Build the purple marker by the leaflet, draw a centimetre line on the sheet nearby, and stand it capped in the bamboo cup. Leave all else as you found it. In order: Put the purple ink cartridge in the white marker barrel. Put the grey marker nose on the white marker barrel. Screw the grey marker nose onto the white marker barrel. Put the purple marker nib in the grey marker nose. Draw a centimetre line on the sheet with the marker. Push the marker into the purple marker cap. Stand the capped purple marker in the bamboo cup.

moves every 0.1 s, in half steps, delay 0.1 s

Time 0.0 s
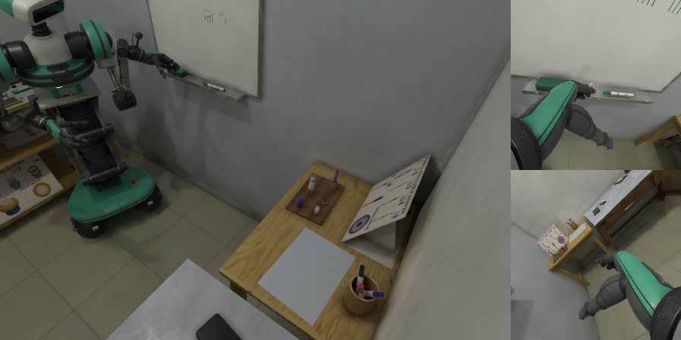C542 R322674503588530538533519408096t515488623i521606624m504606625r487607622l472604602e202691543 L400643589569567474465500406096t515512623i521394624m504394625r487393622l472396602e328689600

hold
Rm500498500
Ri498500500m500481499r500489501l500498501
Ri496500500m500456485r500458494l502476507
Ri495500500m502445462r502437467l506446496
Rm502459456r503450448l507439468
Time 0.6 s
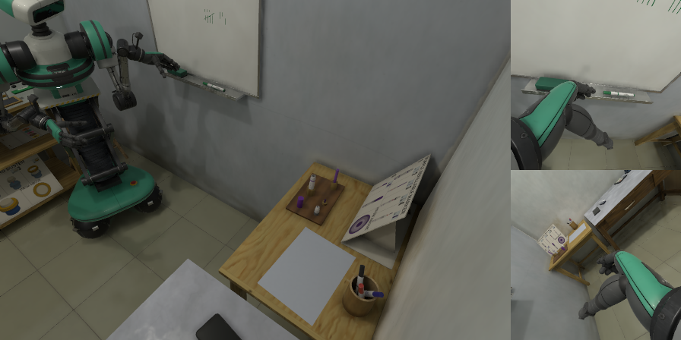C542 R322674503588530538533519408080t515488623i517606624m504561609r488562613l474576609e202691543 L400643589569567474465500406096t515512623i521394624m504394625r487393622l472396602e328689600

Ri498500500m502483469l505462455
Rl501489465
Rm500499494l500500486
Rm500500496r500500495l501500495
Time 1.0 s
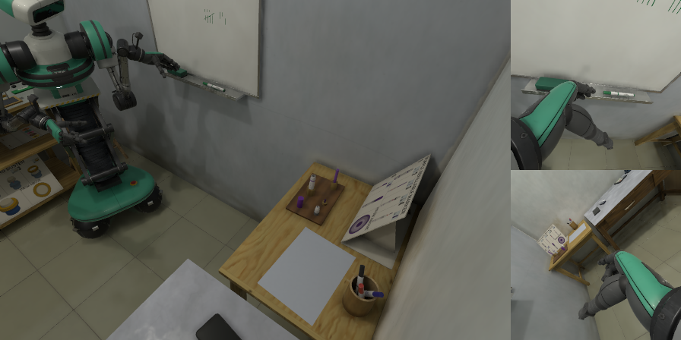C542 R322674503588530538533519408072t515488623i515605624m506544577r490540571l478538563e202691543 L400643589569567474465500406096t515512623i521394624m504394625r487393622l472396602e328689600

Rl501501497
Rr500501497l500501497 Li501500500r500511501l500502501
Rl500501499 Li502500500m501500500r500542494l502524507
Li502500500m502500500r502563467l506554496
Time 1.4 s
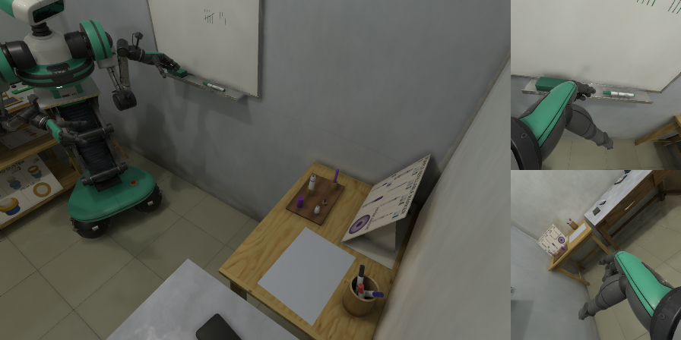C542 R322674503588530538533519408072t515488623i515605624m506544575r490540566l479539560e202691543 L400643589569567474465500406096t515512623i522395624m504394625r487410622l472403606e328689600

Lr503550448l507561468
Lr502523457l505538455
Ll501511465
Ll500500486
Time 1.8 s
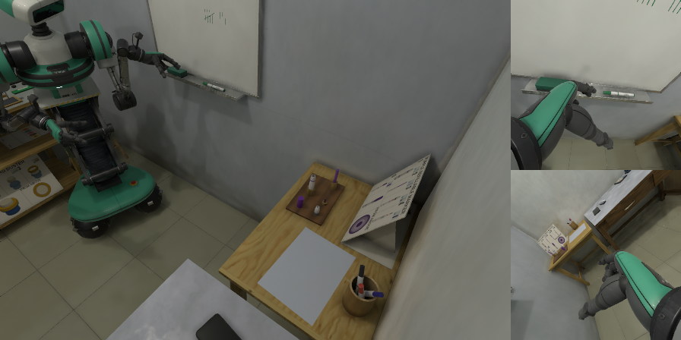C542 R322674503588530538533519408072t515488623i515605624m506544575r490540566l479539560e202691543 L400643589569567474465500406096t515512623i523394624m506394625r490461571l479462566e328689600

Lr500500498l501500497
R500492500 L500494500r500500498l501500498
R500478500e507486512 L498478501r500500498e498480501
R498460501499500498500e511468522 L498460501499500498500r500500498e494460505
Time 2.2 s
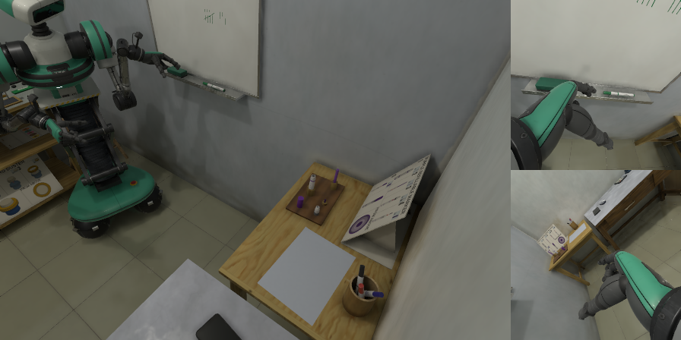C542 R322672503588530538533519408072t515488623i515605624m506544575r490540566l479539560e203691543 L400642589569567474465501406096t515512623i523394624m506394625r490461569l479462562e329688599

R500446503e513456520 L498446504l500500499e494446505
R500448503e512458513 L498448504e498448501
R500452500e511460512 L500452500r500499499l500499499e498450501
R500460497e508458511 L502458496e494454505
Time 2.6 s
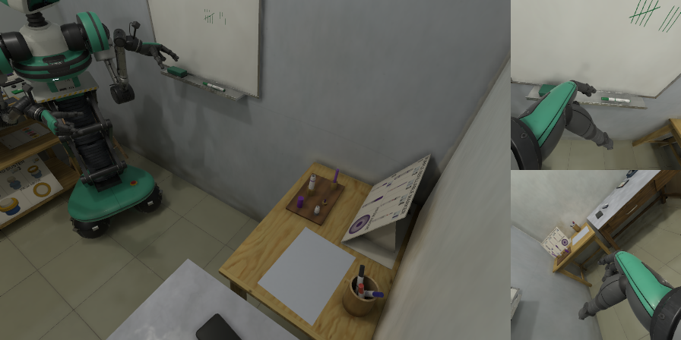C542 R322661504588530538534518408072t515488623i515605624m506544575r490540566l479539560e206682547 L399631590570567474465500406096t515512623i523394624m506394625r490461567l479462560e328677600

R502462499e506458511 L500460497r500499499e492454506
R500464500501500502500e506458511 L500464500e492456509
R498472501e502458516 L500472500501500502500e485462514
Re502472516 Le485476514
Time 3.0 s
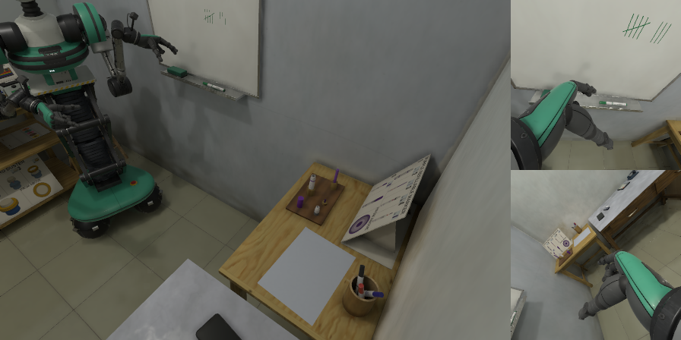C542 R322654503588530538534519408072t515488623i515605624m506544575r490540566l479539560e207673549 L400623590570567474465500406096t515512623i523394624m506394625r490460566l479461560e326668601

R500500500
L502504499
hold
hold
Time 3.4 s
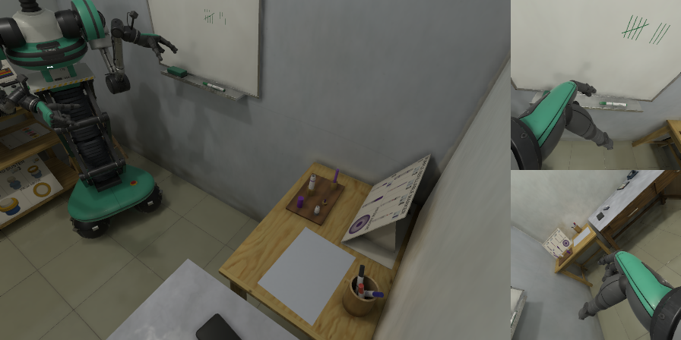C542 R322654503588530538533519408072t515488623i515605624m506544575r490540566l479539560e207672550 L400623589569567474465501406096t515512623i523394624m506394625r490460566l479461560e325667602

R514484512496494501500t500503501i500498501 L511498492503506490500t500497501i500506501m500503500
R531472524493486500500t500508501i500492501 L525502481508514481500t500492501i500511501m500508500
R549458538487478500500t500511501i500488501 L541508464513522470500t500488501i501514501m500512500e494522562
R562448548483472501500t500512500i500489500 L547514449513530465500t500488500i501511500m500512500e510520596
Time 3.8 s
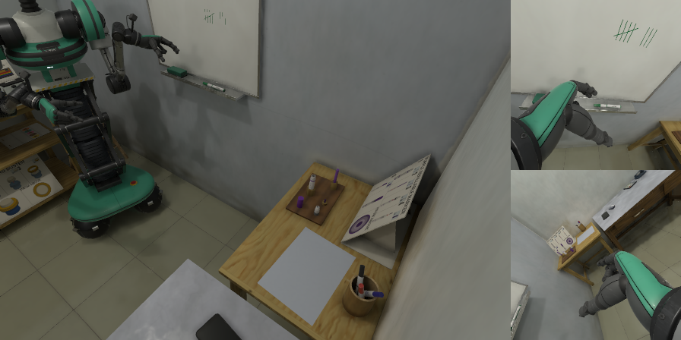C542 R328649508584532544541515410060t515496624i515597626m506544575r490540566l479539560e211672546 L405624585575560472458510410086t515504624i523406626m506402625r490460566l479461560e324669609

R569442558478468504500t500512500i500493499 L542524436511536462500t500491500i500504500m500505500e521512620
R568440563476466505500t500512500i500492499e559470415 L531530429506542465500i500502500m500505500e514504617
R561448564472464506500t500513500i500488500e555462413 L515540423501546469500t500495500i500502500m500502500l500500499e483506591
R553458560470466507500t500506500i500489500e558462431 L499546423497548472500t500492500i500504500m500504500r500500498l500500498e469504574
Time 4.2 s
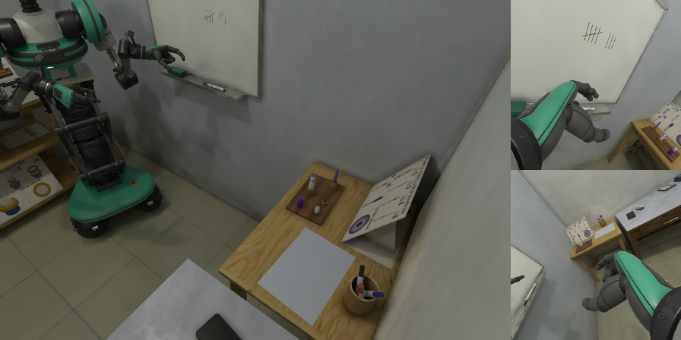C542 R341638521570544556562502421038t515511624i515584625m506544575r490540566l479539560e224667530 L412629570577543453439528426070t515495624i524411626m506409625r490460566l479461560e326671630

R546468558472468509500t500504500i500495500 L483554422493552478500t500499500i500499500m500501500r500500499l501500500
R541476554470468510500t500503500i500497500e554456446 L471560426489554483500t500502500i500499500m500502500l500500501
R538488549467470513500e544448439 L456566436486554488500r500500501l500500501
R530498540465472514500i500496500m500500499r500500499l500500499e541450448 L446570443482552493500
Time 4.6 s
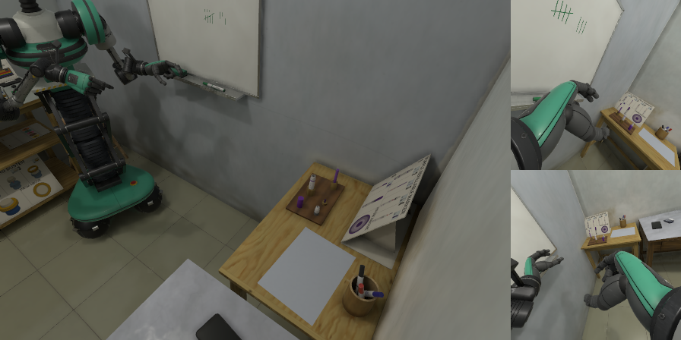C542 R350634533553561558578491438030t515515624i516578625m506544575r490540566l479539560e235657518 L406641554559530426420533450067t515494624i524412626m506412625r490460566l478461560e320670645

R523506530465474514500t500508499i500490499m500500497r500500497l500500498e539458465 L435568454480552497500
R519512525465476514500t500501500i500501500m501500500r500499500l500500499e532452463 L425568464478552501500
R515522516464478515500t500499500m500500501r500500501l500500501e524446459 L416564476476552505500
R511530504462480516500l500500501e522452466 L412562487476550511500
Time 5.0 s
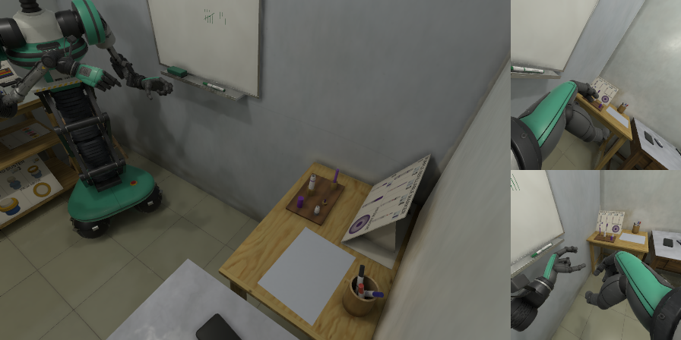C542 R353638538536580548589487456026t515518624i515576625m507544574r490540566l479539559e242647510 L390655545529518406407527477068t515494624i524412626m506412625r490460566l478461560e311668656

R507534492463482518500 L406556499474548515500
R505536484463484518500 L404552510472546516500
R502538473462486519500 L401546522472544519500
R499540463460488520500 L403540534470544520500e441474528
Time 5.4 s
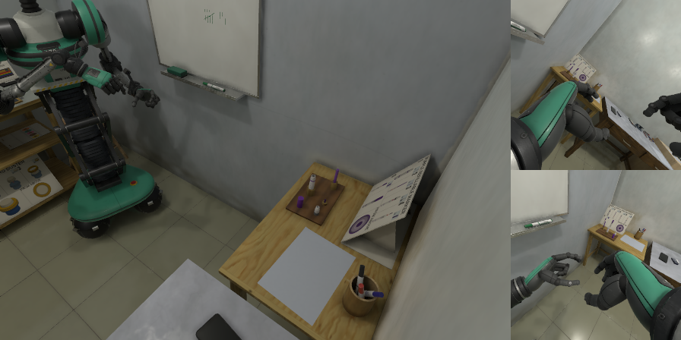C542 R354647534520594527595489471029t515517624i516578625m506544574r490540566l479539560e246640507 L369665546496501400401514505068t515494624i524412626m506412625r490460566l478461560e291665657

R496536455462492519500 L404530546470540523500e474466552
R495532451463494518500 L413522554471536522500e496462564
R494526456471496515500 L428516547476530518500e507466555
R497516467480498510500 L449510536482522513500e513474540
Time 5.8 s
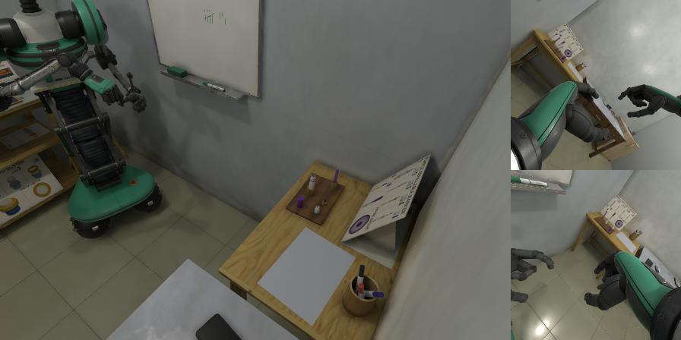C542 R353654524506600503597495478029t515517624i516578625m506544574r490540566l479539560e248635504 L350669556472479406404502528068t515494624i524412626m506412625r490460566l478461560e288658668

R498508481 L472504519489512508500e511486522
R500502493496500501500 Le506496508
hold
hold
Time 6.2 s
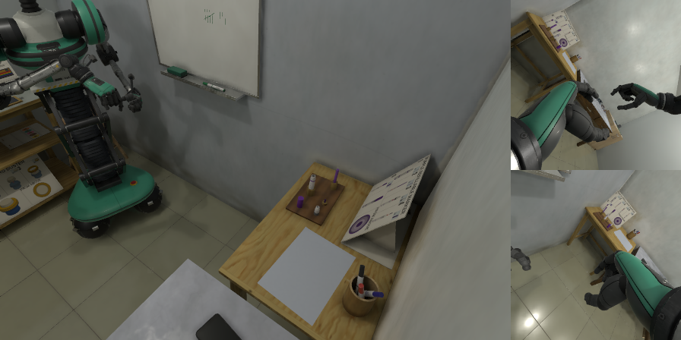C542 R352655521504600499598496478029t515517624i516578625m506544574r490540566l479539560e249634504 L347670559468474409405500533068t515494624i524412626m506412625r490460566l478461560e289656671

hold
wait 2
B502500501
B505501501
B507501502
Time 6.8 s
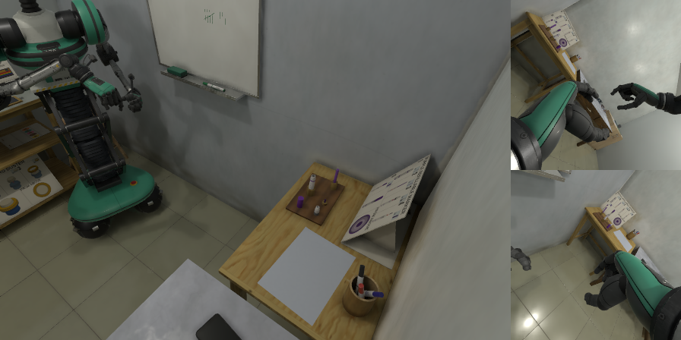C542 R353655521505600498598495478029t515517624i516578625m506544574r490540566l479539560e249634503 L347670559468474409405500533068t515494624i524412626m506412625r490460566l478461560e290657670

B509501503
B512501504
B515502504
B517503505
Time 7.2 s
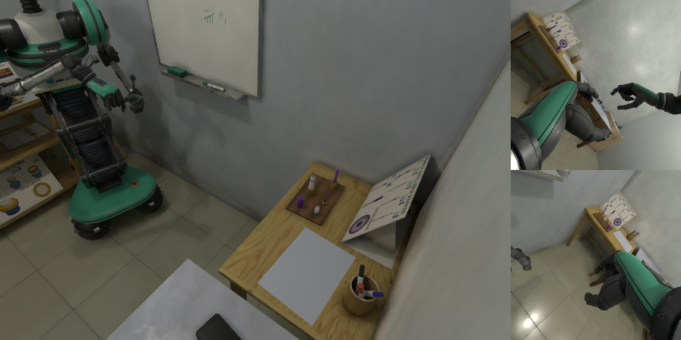C542 R357655518504600498598495479029t515517624i516578625m506544574r490540566l479539560e254634499 L351670556469474408405500532068t515494624i524412626m506412625r490460566l478461560e292657667

B519503505
B521503506
B523503507
B526504508
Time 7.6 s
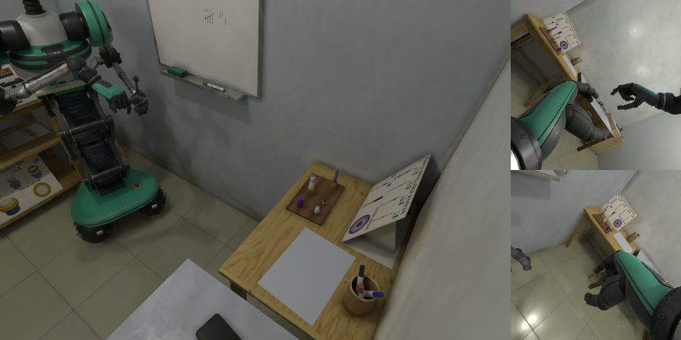C542 R365655514504600499598495481029t515517624i516578625m506544574r490540566l479539560e262634493 L358670551471474408405500530068t515494624i524412626m506412625r490460566l478461560e297657662

B528504508
B530504509
B532504509
B534505510
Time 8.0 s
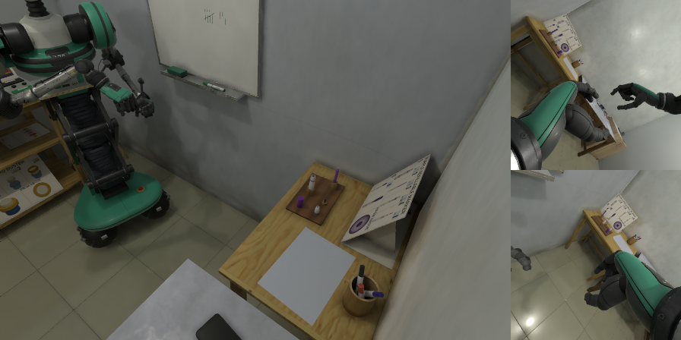C542 R376655508504600499599495484029t515517624i516578625m506544574r490540566l479539560e273634484 L368670545473474407404500528068t515494624i524412626m506412625r490460566l478461560e305657654

B536505510
B537505511
B539506511
B541506512
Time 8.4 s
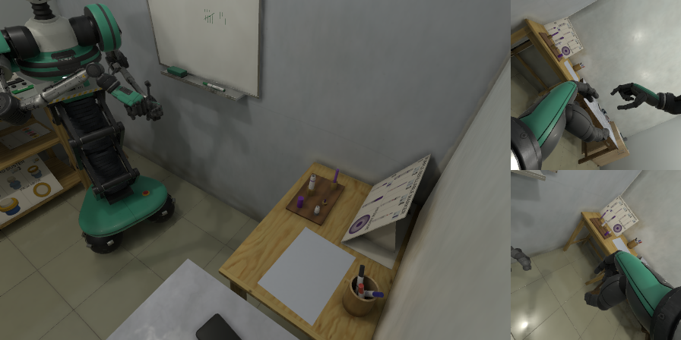C542 R389655500505600499599495487029t515517624i516578625m506544574r490540566l479539560e288634474 L381670537476474406403500525068t515494624i524412626m506412625r490460566l478461560e314657644

B543506513
B543506513
B545507513
B546507513
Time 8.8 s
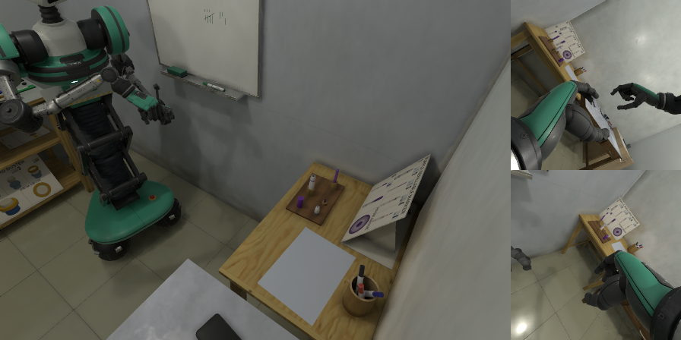C542 R406655492505600499599495490029t515517624i516578625m506544574r490540566l479539560e305634462 L396670529480474406402500521068t515494624i524412626m506412625r490460566l478461560e325657634

B547507514
B548507514
B549507515
B550507515
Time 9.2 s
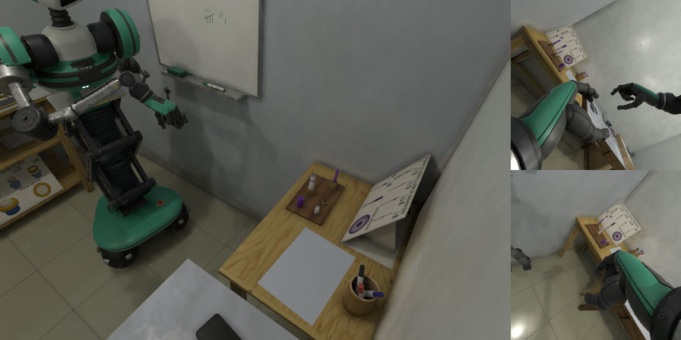C542 R425655484505600499600495494029t515517624i516578625m506544574r490540566l479539560e325634450 L413670521484474405401500517068t515494624i524412626m506412625r490460566l478461560e338657622

B550507515
B551507514
B551508515
B552508515
